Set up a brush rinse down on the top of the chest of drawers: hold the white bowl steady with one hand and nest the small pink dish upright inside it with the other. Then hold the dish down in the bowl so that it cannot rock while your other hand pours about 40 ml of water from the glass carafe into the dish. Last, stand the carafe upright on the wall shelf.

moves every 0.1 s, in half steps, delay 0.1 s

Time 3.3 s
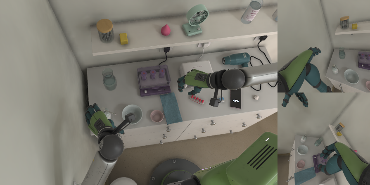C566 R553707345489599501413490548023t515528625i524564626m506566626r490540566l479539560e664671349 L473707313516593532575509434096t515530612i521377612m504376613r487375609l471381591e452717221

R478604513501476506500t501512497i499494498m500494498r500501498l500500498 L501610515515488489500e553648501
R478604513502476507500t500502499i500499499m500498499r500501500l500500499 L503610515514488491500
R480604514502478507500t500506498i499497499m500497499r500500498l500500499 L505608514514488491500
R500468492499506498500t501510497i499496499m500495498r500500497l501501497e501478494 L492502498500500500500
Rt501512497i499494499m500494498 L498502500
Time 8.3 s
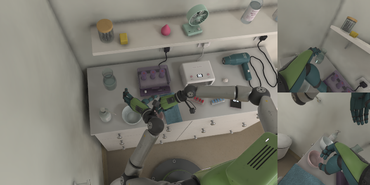C566 R538799353474596492408472472018t515530624i524563625m506563625r490540566l478539559e652739353 L506748358519550585598500478096t515531612i521377612m504376613r487375610l471381590e492781254

L460568420
L461570423
L460574427e497464361
L461580433e506460374
L462588443e521468396
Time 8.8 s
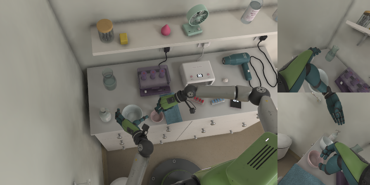C566 R538799353474596492408472472018t515530624i524563625m506563625r490540566l478539559e652739353 L495767337520550585597500478096t515531612i521377612m504376613r487375610l471381590e488776214

L469596468e535488432
L476600490e539508468
L486584513e534524502
L498562524e526528521
L502530519e514518520
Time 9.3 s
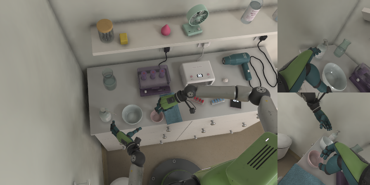C566 R538799353474596493408473472018t515530624i524563625m506563625r490540566l478539559e652739353 L488791330520550585597500478096t515531612i521377612m504376613r487375610l471381590e496774199

L500508508
hold
L500500500
R502504500 L501502502
R507516498 L511510523
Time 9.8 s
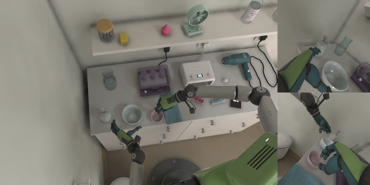C566 R538799353474596493408473472018t515530624i524563625m506563625r490540566l478539559e652739353 L488795333519550585598500478096t515531612i521377612m504376613r487375610l471381590e498776202

R510530494 L519522548
R509538496 L521526559
R505536497 L521528559
R502530499 L515526547e515522549
R500524500 L510520535
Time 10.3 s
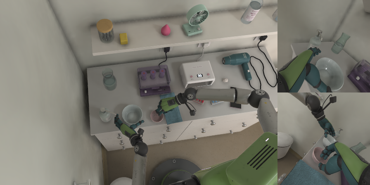C566 R539806353474596492408473472018t515530624i524563625m506563625r490540566l478539559e653743351 L492800344519550585598500478096t515531612i521377612m504376613r487375610l471381590e503784213

R500514500 L505510520
L502504507
hold
Rt500502500i500498500m500498500 L498502500i500502502m500503502r500503502l501503503
Rt500505500i500496500m500495500 Lt499500500i500507506m500508506r500508506l501509508
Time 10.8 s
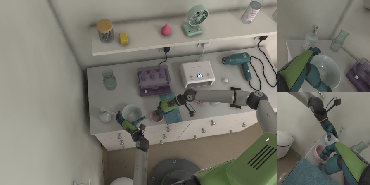C566 R540809352474596492408472472018t515530624i524563625m506563625r490540566l478539559e652746350 L494803349520550585597499478096t516531611i521377612m504376614r487375610l471381590e504785218

Ri500496500 Li500511508m500512508r500512509l501511509
Rt500504500i500496500m500495500 Lt499499501i500510507m500509506r500509506l500503503
Rt500504500i500495500m500495500 Lt499496502i500499498m500497497r500502501
R500502500t500504500m500495500 Lt499494504i500497497
Rt500499500i500495500m500500499 Lm500495496
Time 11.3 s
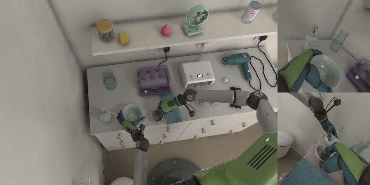C566 R540809352474596493408472472005t515536624i524556625m506556626r490540566l478539559e652745350 L494803349520550585598499478096t516529613i521385619m504384619r487386617l472388597e504785218

Rm500501500 Lt499493504i500503502m500502502r500503502l500503502
Rt500506498i499498499m500497499
Rt501512496i499497498m500494498r500500497l501500498 Lt499495502m500503502
Rt501514496i499496498m500493497 Lt500495502i500503502m500504502r500503502l500502502
Ri499495498r500500497l501501497 Lt500494502i500505502l500502502
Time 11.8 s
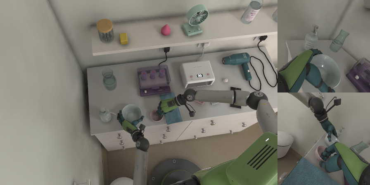C566 R540809352474596492408473472002t515538624i524554625m506555625r490540564l479539558e652746350 L493803349519550585598500478096t515522617i521386619m504384619r487388619l472391599e504785218

Rr500500497 Lt500493503i500506503m500504502r500503501l500503502
Ri498494498l500500498 Lt500493503i499508503m500503502r500502501
Rm499493497r500500497l500500498 Lt500493503i499509504r500502501
Rl500500498 Lt500491503i499511504m500503501r500502501l500502501
Rt501512496r500500497l500501498 Lt500490503i499513505m500504501r500503501
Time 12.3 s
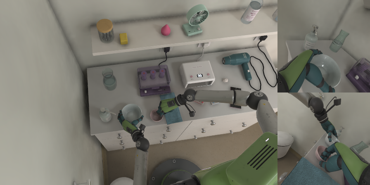C566 R540809352474596492408472472001t515538624i523554625m507554625r491540560l479540555e652746350 L494803349519550585598500478096t515519619i521385619m504389622r488392621l472394601e504785218

R500494500t501513495i499494497l500501498
R500468500r499501498l500501498e503474511
R500438500e507456520 Li499513505m500505501r500503501
R496418501e507448520
R488416499t500511496m499493496r500501499l500501499e500450518
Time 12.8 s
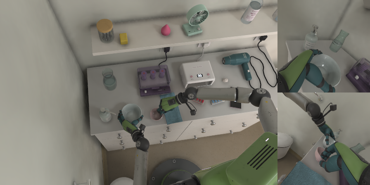C566 R539801352474596493408473472000t516539624i523554625m506554625r490541557l478541552e653741352 L494803349519550585598500478096t516517620i521385619m504389622r487393621l472396602e504786218

R457434498498500501500e468466515
R425458496497500503500e434486509
R402484497499500504500r500502499e412504499 Lt498493501i499514505
R396498497499500506500e401516490
R392506494499500506500e398522481
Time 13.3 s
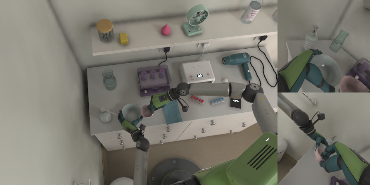C566 R525788352472596492408471472000t515539624i523554625m506554625r490542556l478542551e641734355 L494803349519550585598500478096t517517620i521385619m504389622r487394622l472396602e504786218

R396506495499500506500e399522473
R410506497e414518473
R435504498501502504500e436512476
R465502500e466506486 Lt497493501i499514505m501504501
R488502499e489504495
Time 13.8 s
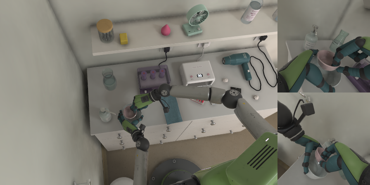C566 R499789351468594490410466473000t515539624i523554625m506554625r490543556l478542551e617738348 L494803349519550585598500478096t516517620i521385620m504390622r487394622l472396602e504786218

Re498502500
hold
R500502500500500500500
R499516504502500492500
R495530505505500481500
R493540504508500475500 Lt500493502
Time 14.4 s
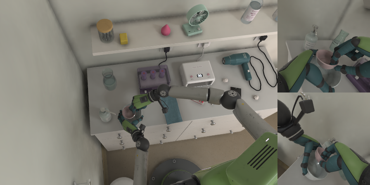C566 R498791351470595491409468473000t515539624i523554625m506554625r490543556l478542551e615739347 L494803349519550585598500478096t515518619i521386620m504390623r487394622l472396602e504786218

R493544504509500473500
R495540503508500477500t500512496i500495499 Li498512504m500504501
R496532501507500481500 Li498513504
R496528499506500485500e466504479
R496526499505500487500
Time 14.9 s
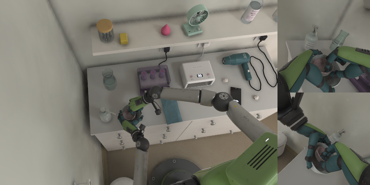C566 R498801352489599497405489471001t515538624i523554625m506554625r490543556l478542551e603735343 L493803349519550585598500478096t516518619i521386620m504390623r487394622l472396602e504786218

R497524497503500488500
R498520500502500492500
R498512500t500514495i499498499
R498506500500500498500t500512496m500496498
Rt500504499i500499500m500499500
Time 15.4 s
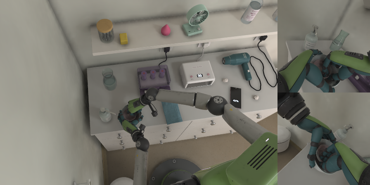C566 R498808352500600500404500471002t515536625i523552624m506553624r490543556l478542551e597737339 L493803349519550585598500478096t516518620i521386620m504390623r487394622l472396602e504785218

R498502500t500501500i501501500m500501500
Rt500500499i501502500m500502500
Rt500499499i500503500m500503500
Rt500499499i500503500m500503500
Rt500498500i500503500m500503500
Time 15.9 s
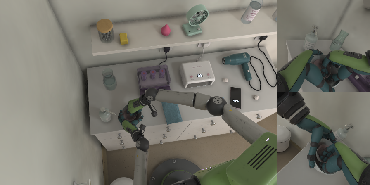C566 R498808352500600500404500471006t514533624i524554624m506554624r490543556l478542551e597737339 L494803349519550585598500478096t515518620i521386620m504390623r487394622l472396602e504786218

Rt500498500 Lr501503501
Rt501498500
R498498500
hold
hold
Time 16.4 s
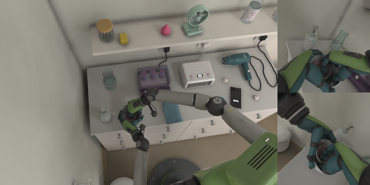C566 R497808352500600500404500471012t515530624i524557624m506557624r490543556l478542551e596737338 L494803349519550585597500478096t516518619i521386620m504391623r488395622l472396602e504786218

Rt500501500
hold
hold
R502478500500496502500
R503452503499492504500t500502500
R515430508499486506500
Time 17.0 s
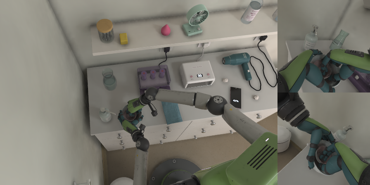C566 R497804352499600500405499469012t515530624i524557624m506557624r490543556l478542551e597736339 L493803349519550585598500478096t516518620i521386620m504391623r488395622l472396602e504786218

R530424511496480507500i500502500m500501500r500499501l500500501 Lt499494502i499510504m500503501r500501500l500501501
R560444523497486505500t500501500i500503501m500502501r500498504l501498503e569476546 Lt500498500i500503501m500501500l500500501
R587474530i500503501m500502501l501497504e593484549 Lt500500499i500499500m500499500r500499500l500499499
R603490533m500502501r500499506l500499503e605492544 Lt500501499i500499499m500499499r500499499l500497498
R605494532i500501500l500499502e605496534 L499498496t500502499i500499498m500498498r500498499l500499499
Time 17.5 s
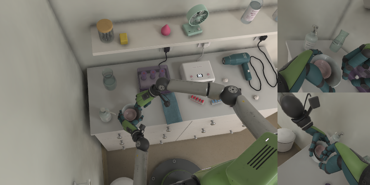C566 R512791357495600498409495460012t515532624i524560625m506559625r490541559l479540554e612730350 L494803349519550585597500478096t516519618i521385619m504390623r488394622l472397603e504785218

R604494531r500500502l500500502e601496525 L494484474t501503499i500498498m500497498r500497498l500499499
R600492530r500500502e595496517 L495468452t505505497i500494496m500492495r500492496l500492494
R584492527r500500502l500500502e578496511 L520456445t501510494i500490493m500489493r500482489l499485489
R561496519e556496505 L546450454500498500500t498507495i500493494m500489492
R533500510r500500502l500500502 L566442483500490500500t496505496m500493495r500490493l498488489
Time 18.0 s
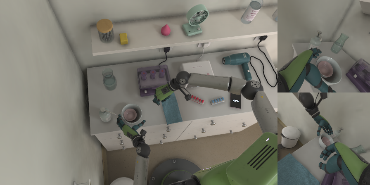C566 R538789365495600498409495460013t515532624i524560625m506560625r490541564l478539557e639729356 L496796339519550585598500478096t518529614i521377613m504380616r488380614l472388597e503782210

R511500505l501500502 L568438518500482500500i500499499r500497497e569544554
R501500502r500499501 L544442558500478500500e568550603
L514452586500476500500t500498502i500502502m500502502r500504503l500504504e556542633
L487466596500478500500t500492505i500508506m500508506r500510507l500505505e531524635
L468478597500480500500t500488508i500512509m500512509r500511508l500505505e490502627
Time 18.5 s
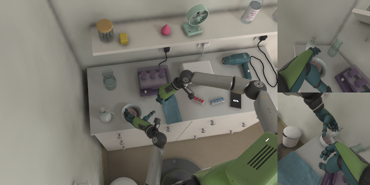C566 R540789366495600498409495460013t515532624i524560625m506560625r490540566l479539559e643728356 L506782349505550587600500494096t515531612i521375612m504375613r488376610l471382592e518791227

L453488593500482500500t500490506i500510507m500507505r500505504l500505504e475490611
L443496591500484500500t500499501i500500499m500499499r500502501l500502501e465480601
L436504585500484500500t500507495i500502501m500502501r500502501l500501501e460474589
L428510577500484500500t500503498m500503502l500501500e470474579
L421516569500484500500t500497501m500504503e483476568
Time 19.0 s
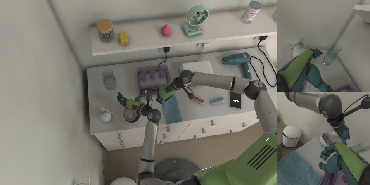C566 R540789366496600498409495460013t515532624i524560625m506560625r490540566l479539559e643728356 L491780376489550586599500512096t515524616i521385619m504385620r488386617l471389597e512789257

L419522561500484500500t500496502i500502501e489476561
L413530551500484500500t500496502e487476552
L414536539500486500500t500498501i500502501m500501500e485476544
L426534525500488500500t500493502i500505502m500503500e486480532
L445528513500490500500t500499500i500499500m500501500
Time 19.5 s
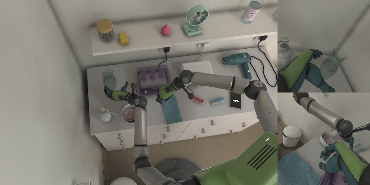C566 R540789366496600498409495460013t515532624i524560625m506560625r490540566l479539559e643728356 L468787390477550584597500526096t515519619i521389621m504388622r488387618l472390598e508782273

L470516505t500501500i500498499m500499500l501501502
L490508500
Ll500499500
Ll500499499
L499504504
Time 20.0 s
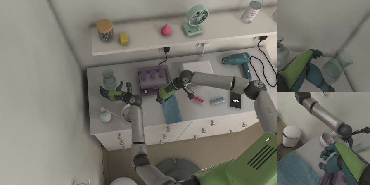C566 R540789366496600498409495460013t515532624i524560625m506560625r490540566l479539559e643728356 L462790391475550583596500529096t515518620i521388620m504388622r488387618l472390598e507780276

L494518515
L489534530
L486538540
L485534544
L486524542
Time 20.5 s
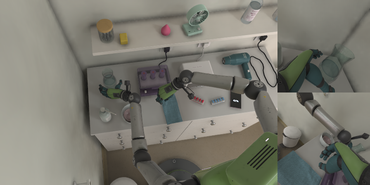C566 R540789366496600498409495460013t515532624i524560625m506560625r490540566l479539559e643728356 L460797398475550583596500529096t515518620i521388620m504388622r488387618l472390598e507778281

L487516538t500498501i500502501m500502501r500502502l500503502
L488512534t500495503i500504503m500505503r500504503l500505504
L490510531r500505503l500505504
L495506519t500496502i500505502m500504502r500505502
Lt500496501i500505502r500505501l500504503
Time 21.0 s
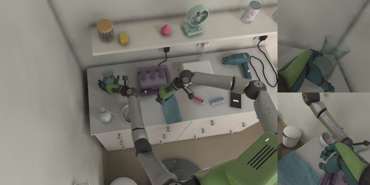C566 R540789366496600498409495460013t515532624i524560625m506560625r490540566l479539559e643728356 L457801408475550583596500529096t515515622i521390623m504392624r488390621l472394601e509770292

Lt500489502i500507502m500503500r500506500l500504502
Lt500482503i499509503m500504500
Lt500473503i499515504m500507501
Lt501472502i499517504m500507501
Lt501471501i499521503m500511500r500501500
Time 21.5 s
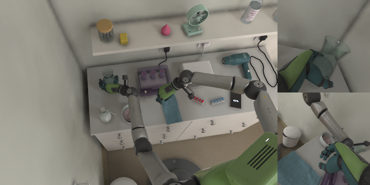C566 R540789366496600498409495460013t515532624i524560625m506560625r490540566l479539559e643728356 L456801408475550583596500529090t515503624i521396625m504399626r488398621l472399604e509769293

Lt501467501i499525503m500511500r500506500l500505503
Lr500508500l500507503
Lt500469500i500518501
L500498500
L502480499m500506500r500506501
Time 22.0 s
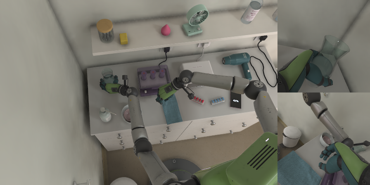C566 R540789366496600498409495460013t515532624i524560625m506560625r490540566l479539559e643728356 L457801408475550583596500529076t516497625i521405626m504407626r488404621l472406607e509769293

L508454494
L517422481497500503500e491516477
L529404466493500504500e479514468
L536402453491500504500t504472500i499516502e469512466
L538408445488500505500e477512468
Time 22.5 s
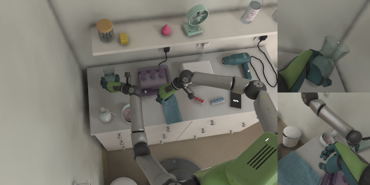C566 R540789366496600498409495460013t515532624i524560625m506560625r490540566l479539559e643729356 L460788404474552581596502529076t513497625i521406625m504407626r487404622l472405607e507772288

L538416435486500507500e497518470
R497500497 L538422427486500507500
R473504491 L536430420486500507500
R448508483 L533436413486500507500
R426510476 L530446409486498507500
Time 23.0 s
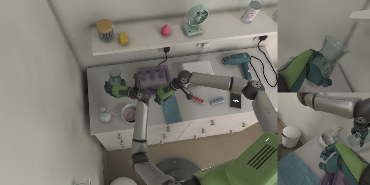C566 R536789365496600498409495460013t515532624i524560625m506560625r490540566l479539559e640729356 L471765383470560574595512529076t514497625i521405626m504407626r487404622l472406607e504777279

R416512473502500499500e415502487 L529452404486498509500e485512461
R410512472e408500482 L528462400484500508500t504471500e480510456
R408512473e408504473 L527470397484500508500e487514454
R408512471e406508465 L525482397484500506500e519528449
R414512473e409506459 L521494396484498508500e551540442
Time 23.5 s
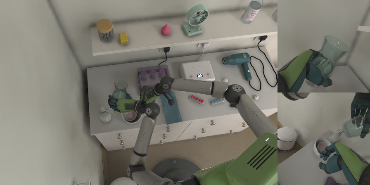C566 R513793358497600498409496460013t515532624i524560625m506560625r490540566l479539559e618730352 L478756356465567565594523527076t515497625i521406626m504407626r487405622l472406607e501781268

R430508477 L517510395484498508500e570546431
R448506483502500500500 L513524396481498510500e560538416
R473504491 L507546405479498509500e537526400
L499564419481498510500e539518392
R501500502500500500500 L492582440481498510500e532510395
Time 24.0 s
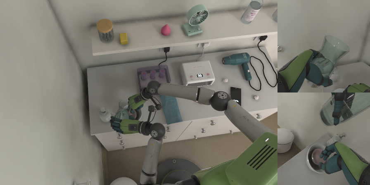C566 R499795354497600499409497460013t515532624i524560625m506560625r490540566l479539559e600731343 L481764329459574554591534523076t515497625i521406626m504407626r487405622l472406607e514791247

L488594458482498508500e514500411
L480602481484498508500e500494434
L478600497486498507500e496494458
R500500500 L480582505488500505500e496496481
L484560506491500502500e496498493
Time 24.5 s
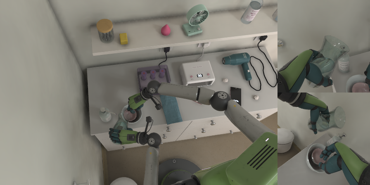C566 R499795354497600499409497459013t515532624i524560625m506560625r490540566l479539559e600731343 L476790322453577542588544519076t515498625i520406626m504407626r487405622l472406607e518791225

L493530502
L500506500t501471500
hold
hold
hold
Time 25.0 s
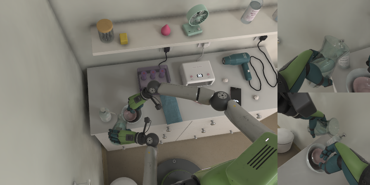C566 R499795354497600499409497459013t515532624i524560625m506560625r490540566l479539559e600731343 L475796323452578540588545518076t515498625i520406626m504407626r487405622l472406607e517791224

hold
R498526501 L501500496490500506500
R497550505 L502502492482500508500
R497552503 L501504494479500509500
R498538501t500503500i500498500m500498500 L502504499479500509500
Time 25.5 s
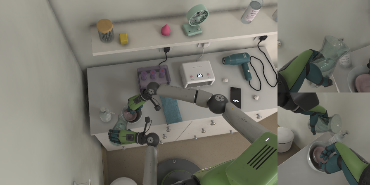C566 R499801355497600498409497459013t515532624i524560625m506560625r490540566l479539559e598735340 L475797322449579534586549514076t515498625i521406626m504407626r487405622l472406607e517791225

R500522500t500505500i500495500m500496500 L502506500479500509500
Rt500505500 L501506504481500510500
R502502500t500499500i500495500m500496500 L501506504482500508500t500472500i500516501
Ri500495500m501500500 L501504504484500506500
R500502500i500495500 L501502506486500505500
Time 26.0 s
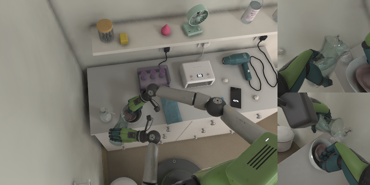C566 R498805355497600499409497459005t515536625i524555626m506556625r490540566l479539559e596737338 L475800322442579520581558504076t515498625i521407626m504407626r487405622l472406607e516791228

Rt500507498i499499499m500498499 L502502507488500505500t502465497i500519500m500508499r500504500l501503502
Rt501514496i499498498m499495498r500500497l500500498 L501502504491500504500
Rt502517494i498496497m499494497 L500500502493500502500
R500500498t502515495r500500497l501500497 L500498502t502466496i499519500m500510499l500501500
Rt501513495m500494497r500500497 L502498500498500501500t501465496i499519500m500511499r501505500l500502501
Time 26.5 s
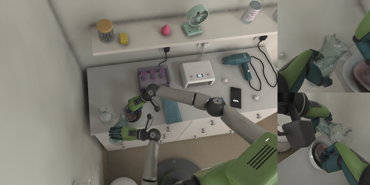C566 R499806355497600499409497459002t515538624i523553625m506556625r490540563l479539558e596738338 L474801323439578513579562499073t516496625i521409625m504408626r487405622l472407608e516791231

Rt501513496r500500497l501501498 L502496500
Rr500500497l500500498 Ll500503501
Lt501464495i500520499m500511498r500505500l501502501
Rr500500497l500500498
hold
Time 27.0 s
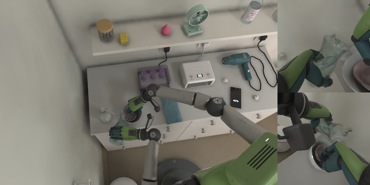C566 R499806354497600499409496459002t515538624i523554625m507556624r491540560l479540554e596738338 L474801323438578513578562499071t517496624i521411625m504409626r487407621l472409609e516791231

Lt500462495i500519499m500512498r500505500l500502501
Rr499501499l500501498
hold
hold
Rr500501499l500501499
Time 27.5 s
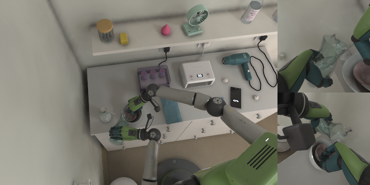C566 R499806354497600499409496459002t515538624i523554625m507556624r490541557l478541552e596738338 L474801323439578513578562499071t517497624i521412625m504410626r487407621l472409609e516791231

hold
hold
Rr500502499
hold
L498498501493500502500
